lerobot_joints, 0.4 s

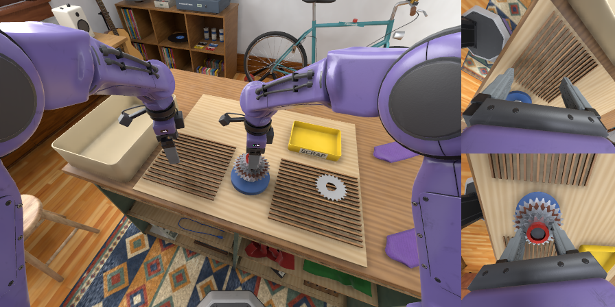R joints 143 -10 20 91 11 -60 135, 518 -70 949, 0 0 -100, 100 -7 0, 56. L joints 150 -11 4 94 27 -64 -58, 528 169 989, 0 0 -100, 98 20 0, 94. Torso joints 714. Base. Head 0 50. Camera 127 0 1432, 64 0 -77, 0 -100 0
{"right_j1.pos": 142.7, "right_j2.pos": -10.2, "right_j3.pos": 19.7, "right_j4.pos": 90.5, "right_j5.pos": 10.8, "right_j6.pos": -60.1, "right_j7.pos": 135.2, "right_grip.pos": 59, "left_j1.pos": 149.8, "left_j2.pos": -10.8, "left_j3.pos": 3.6, "left_j4.pos": 94.5, "left_j5.pos": 26.6, "left_j6.pos": -64.0, "left_j7.pos": -58.0, "left_grip.pos": 100, "t1.pos": 713.9, "forward.pos": 0.0, "left.pos": 0.0, "turn_left.pos": 0.0, "pan.pos": -0.1, "tilt.pos": 49.9}

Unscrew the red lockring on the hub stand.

{"right_j1.pos": 142.8, "right_j2.pos": -10.3, "right_j3.pos": 19.7, "right_j4.pos": 90.5, "right_j5.pos": 10.8, "right_j6.pos": -60.1, "right_j7.pos": 135.3, "right_grip.pos": 20, "left_j1.pos": 149.8, "left_j2.pos": -10.8, "left_j3.pos": 3.6, "left_j4.pos": 94.5, "left_j5.pos": 26.6, "left_j6.pos": -64.0, "left_j7.pos": -58.0, "left_grip.pos": 100, "t1.pos": 713.9, "forward.pos": 0.2, "left.pos": 0.0, "turn_left.pos": 0.0, "pan.pos": -0.1, "tilt.pos": 49.9}
